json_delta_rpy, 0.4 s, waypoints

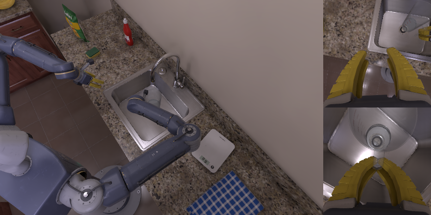R 582 -117 922, 37 2 -93, 6 -100 0, 0. L 525 169 1126, 46 -8 -88, -17 -99 0, 52. Camera 138 -477 2006, 41 23 -88, 47 -88 -1

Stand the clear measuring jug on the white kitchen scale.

{"right": {"position": {"x": 0.0, "y": -0.3, "z": 35.8}, "rotation": {"roll": -0.1, "pitch": -0.4, "yaw": 0.0}}, "left": {"grip": 0.46}}
